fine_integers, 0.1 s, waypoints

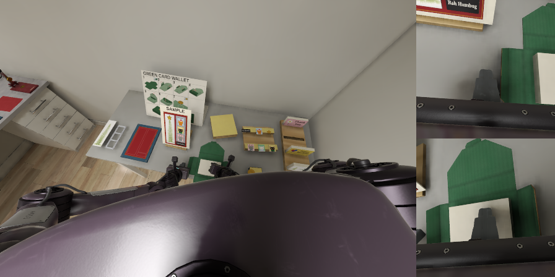R 342 -102 36, 60 12 -79, -35 -85 -39, 0. L 383 79 29, 59 -24 -77, -37 -93 0, 0. Base. Camera 113 -12 822, 46 -10 -88, -20 -98 0
34159,-10243,3587,-26489,6776,-8415,0,38281,7944,2930,27864,-5395,10090,0,0,0,0

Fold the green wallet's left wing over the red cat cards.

34079,-10563,2370,-26668,6775,-8294,0,37766,5985,2882,28929,-6520,11057,42,3,14,7
